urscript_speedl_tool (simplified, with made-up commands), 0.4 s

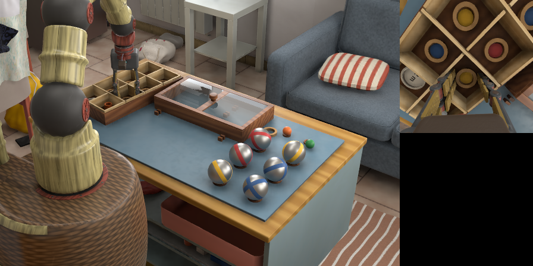R -262 1005 1794, -2 100 0, 100 2 6, 50. Base. Camera 1045, 0 54 84, 100 0 0

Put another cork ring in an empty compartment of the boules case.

speedl(in_tool([-0.001, 0.006, -0.080, 0.00, 0.00, 0.00]), a=5)
rq_move(158)
set_base([0.000, 0.000, 0.000])
